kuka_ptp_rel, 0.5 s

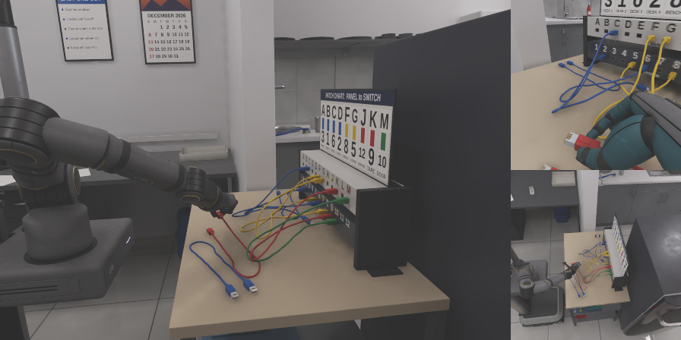R joints 79 57 76 128 -6 19 -19, 427 102 69, -22 64 -74, 95 32 0, 4, tips 13 27 104, 13 50 105, 6 37 54. Torso joints 484. Base. Camera 433 -774 394, 10 97 -23, 99 -11 -3

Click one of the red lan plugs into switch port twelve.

PTP_REL {A1 17.96, A2 -6.14, A3 9.42, A4 0.56, A5 6.90, A6 -0.36, A7 7.39}
GRIP(0.0)
SET_thumb({thumb_x 0.4, thumb_y 6.9, thumb_z -1.9})
SET_index({index_x 1.3, index_y -6.8, index_z -2.9})
SET_middle({middle_x 0.0, middle_y 0.5, middle_z -1.1})
